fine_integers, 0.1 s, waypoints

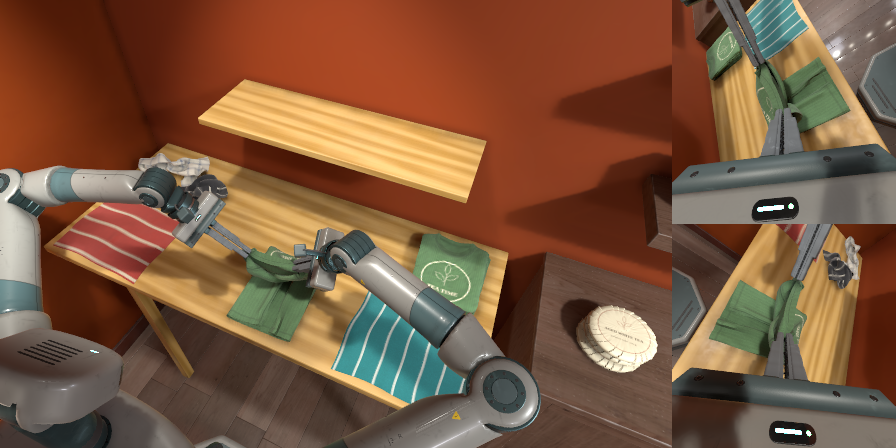R 562 -73 166, 21 61 -77, 89 20 40, 3. L 544 74 167, 21 -61 -77, -89 20 -40, 3. Base. Camera 43 -395 983, 62 27 -74, 41 -91 2
56182,-7309,16573,-15962,-22818,-9752,341,54399,7433,16664,16051,-22781,9750,275,0,0,0

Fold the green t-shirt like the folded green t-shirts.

52750,-7517,14441,-13973,-24909,-9146,167,50740,7113,14427,14045,-24872,9233,45,28,-16,0
